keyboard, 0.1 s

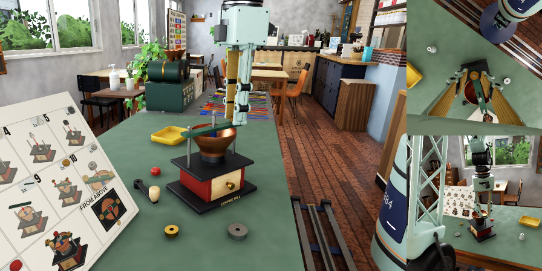R 87 179 682, 0 100 0, 26 0 -96, 45. Camera 380, 1 34 94, 100 -2 0

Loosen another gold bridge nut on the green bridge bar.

> x40
